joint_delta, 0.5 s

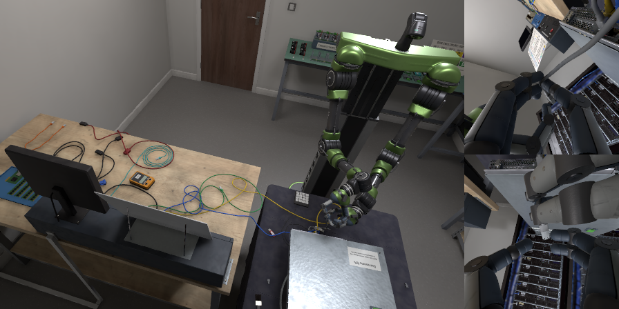R joints -21 18 94 -65 -83 -64, 704 -153 1066, 76 -16 -63, 2 98 -22, 25, tips 0 -21 130, 12 20 131, -12 20 130. L joints -24 15 74 20 -16 -83, 666 -153 1030, 43 -90 8, 79 33 -51, 0, tips 0 7 145, 12 -5 147, -12 -5 147. Torso joints 704. Base. Camera 1466 -523 2107, -70 -11 -70, -24 97 8

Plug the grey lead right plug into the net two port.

R482477571496465463499t500500500i500500500m500500500 L500500500501500499500t500478488i500517491m500519491 B500500500
